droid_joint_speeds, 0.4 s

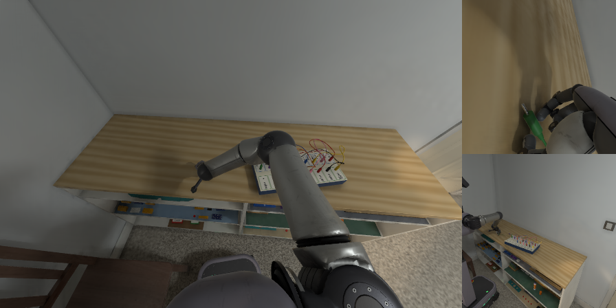R joints 94 4 44 84 43 39 -96, 536 63 -1, 11 -19 -97, 86 51 0, 12, tips 14 20 91, 15 54 92, 6 36 54, -8 34 49. Torso joints 785. Base. Head -8 52. Camera 126 -11 670, 61 -9 -79, -14 -99 0

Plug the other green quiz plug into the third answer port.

[0.00, 0.00, 0.00, 0.00, 0.00, 0.00, 0.00, 0.93, 0.002, 0.019, -0.001, 0.001, -0.025, 0.000, 0.000, 0.000, 0.014, 0.000, 0.000, 0.011, 0.000, 0.000, 0.000, 0.000, 0.00, 0.00]
